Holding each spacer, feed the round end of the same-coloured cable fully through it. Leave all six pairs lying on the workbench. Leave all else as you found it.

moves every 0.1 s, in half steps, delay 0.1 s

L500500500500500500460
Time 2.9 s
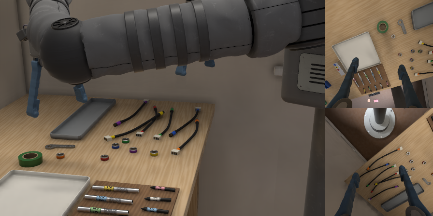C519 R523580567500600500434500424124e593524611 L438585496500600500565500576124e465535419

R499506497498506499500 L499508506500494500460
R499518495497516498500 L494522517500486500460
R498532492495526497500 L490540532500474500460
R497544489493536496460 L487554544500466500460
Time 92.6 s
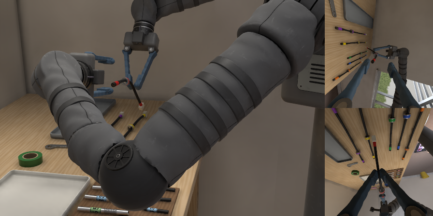C519 R478593561485581443597500476006e567516595 L464571518526524594506403523058e490573390

R506620494518506494500 L477492446
R503600495529504492500 L487496471
R500572496539502489500
R499554497547502489500
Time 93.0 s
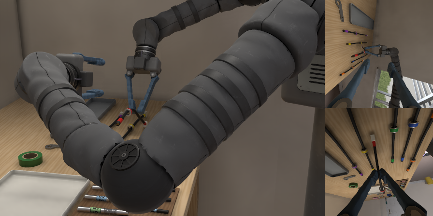C519 R479612560487586451596500473006e565523594 L460569510526524594506403523058e492570383

R499540497549500488500
R499536497549500488500
R498532499550500486500e446472435
R498532499550500486500e447488433
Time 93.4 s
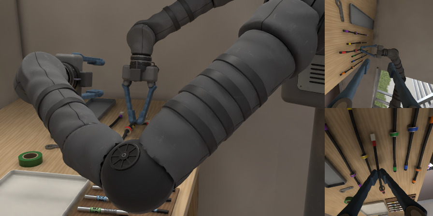C519 R479619560493597476596500473006e558518587 L460569509526524594506403523058e492570383

R498532499549500485500e447500428
R498532499548500487500e450508428
R498528496544500489500e455514431
R499524497541500490500e463520438
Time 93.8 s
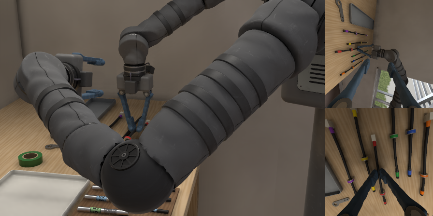C519 R479624560501600502596499473006e550517576 L460569509526524594506403523058e492570383

R498518499533500492500e471522447
R498514499527500493500e477520458
R498510499519500495500e483516466
R499508497515500498512e488516477
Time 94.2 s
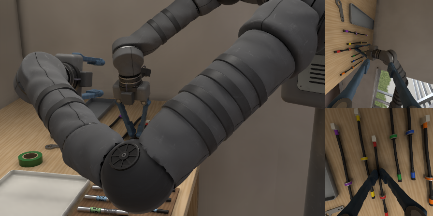C519 R479627559506598520596500473006e544520567 L460569509526524594506403523058e492570383

Re494514487
R500504500505500499500
hold
R500502500
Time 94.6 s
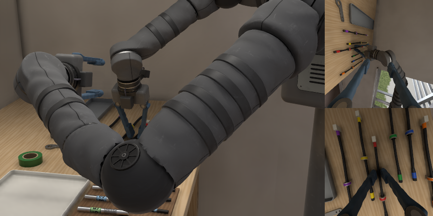C519 R479628559507597525596500473018e543522564 L460569509526524594506403523058e492570383

hold
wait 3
R500478500e508496514
R503452499500500500532e512482523
R511422502
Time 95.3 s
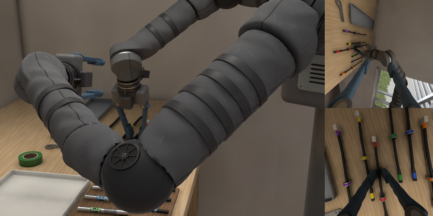C519 R479628559507597525596500473018e543522564 L460569509526524594506403523058e492570383

R521402501
R533394499
R543396498
R543412498
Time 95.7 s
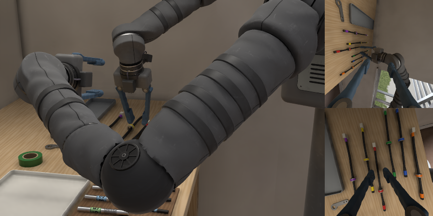C519 R481614559506597525596501473039e546513570 L460569509526524594506403523058e492570383

R536432498
R523458500
hold
hold
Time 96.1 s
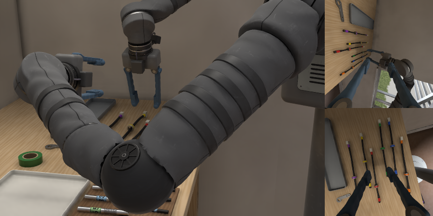C519 R487602559506597525596501473050e551502575 L460569509526524594506403523058e492570383

hold
hold
hold
hold
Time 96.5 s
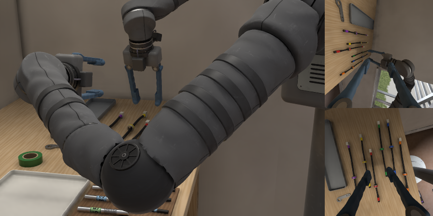C519 R488601559507597525596500473050e551502575 L460569509526524594506403523058e492570383

hold
hold
hold
hold
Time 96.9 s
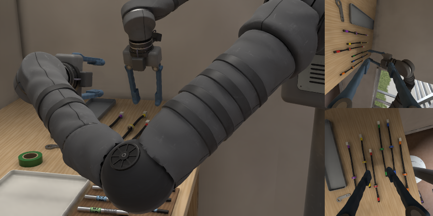C519 R488601559507597525596500473050e551502575 L460569509526524594506403523058e492570383

hold
hold
hold
hold
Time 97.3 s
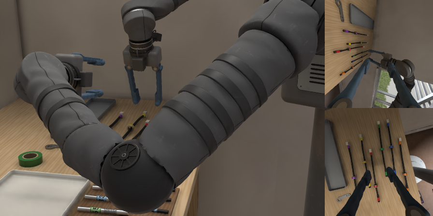C519 R488601559507597525596500473050e551502575 L460569509526524594506403523058e492570383

done
